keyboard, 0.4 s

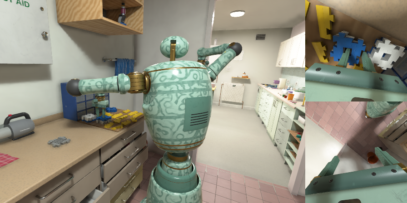R 409 117 1391, 0 100 0, -86 0 -51, 110. L -364 397 1116, 0 100 -1, -96 0 26, 37. Base. Camera 445, 1 24 97, 100 -4 0

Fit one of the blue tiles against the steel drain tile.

L> r4 s2 x24
